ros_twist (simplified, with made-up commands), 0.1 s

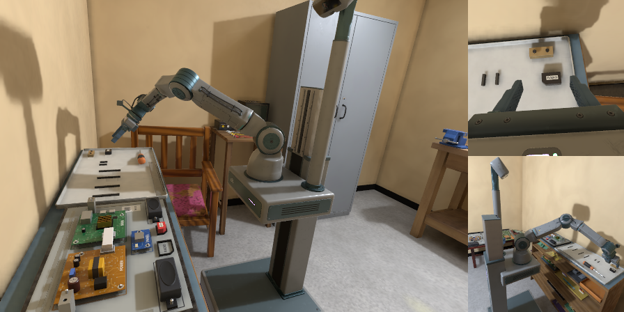R 642 -438 86, 65 0 -76, 1 -100 1, 77. Base. Camera 574 871 417, -38 -88 -30, -93 37 9

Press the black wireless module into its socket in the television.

twist: {linear: {x: 0.000, y: -0.039, z: -0.027}, angular: {x: 0.00, y: 0.00, z: 0.00}}
gripper: {position: 0.077}
cmd_vel: {linear: {x: 0.000, y: 0.000}, angular: {z: 0.00}}
